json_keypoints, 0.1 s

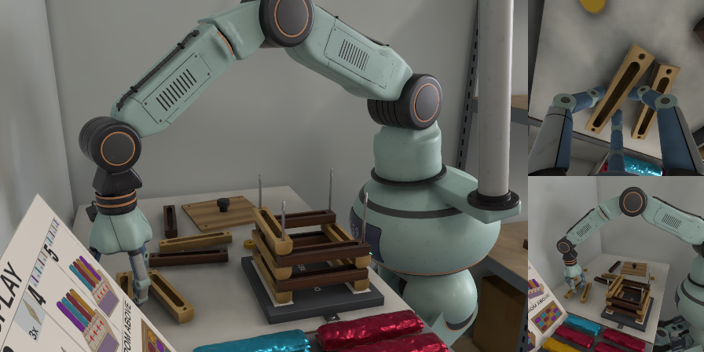R 572 187 31, -1 0 -100, -100 2 1, 36, tips 0 -26 148, 22 14 147, -22 14 147. Base. Camera 537 885 444, -26 -92 -31, -96 27 0
{"arm": {"points": [573.0, 187.7, 150.6, 599.9, 186.8, 30.3, 544.0, 187.7, 30.8], "thumb": [0.0, -25.9, 147.7], "index": [21.9, 14.2, 147.3], "middle": [-21.6, 14.4, 146.7]}, "base": [0.0, 0.0, 0.000]}

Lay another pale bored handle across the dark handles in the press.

{"arm": {"points": [572.0, 187.9, 191.6, 591.8, 187.2, 71.4, 550.2, 187.9, 71.7], "thumb": [0.0, -12.9, 143.7], "index": [24.9, 6.2, 147.3], "middle": [-24.6, 7.4, 146.8]}}
